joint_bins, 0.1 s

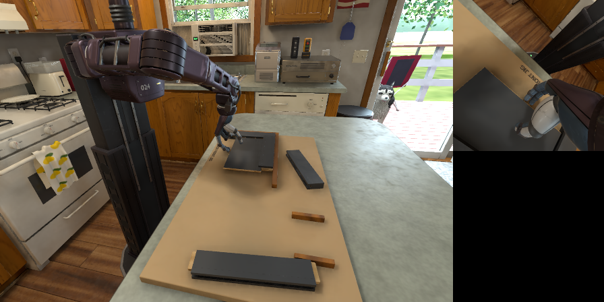R joints 95 9 -115 103 92 -66 -104, 422 43 53, 55 15 -82, -79 -22 -57, 44, tips 12 12 104, 20 67 105, 5 68 105, -8 34 55, -18 33 50. Torso joints 768. Base. Camera 730 -560 400, -43 77 -48, 88 47 -3

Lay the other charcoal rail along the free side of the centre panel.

132 133 132 131 134 125 137 182 128 126 128 128 130 128 128 130 128 128 128 128 128 128 128 128 128 128 128
